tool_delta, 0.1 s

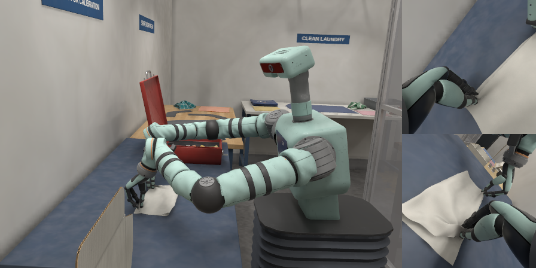R -167 506 1290, 0 100 0, -9 0 -100, 0, tips 12 34 105, 18 45 106, 4 45 107. L -186 506 1114, 20 98 -2, 97 -21 -9, 0, tips 10 -35 105, 19 -39 104, 5 -42 107. Base. Camera 528, 1 23 97, 100 -4 0

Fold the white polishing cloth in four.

R498499505500500500500t502514495i499492497m499492496 L500497503502500501501t504481492i497510495m499510495 B500500500
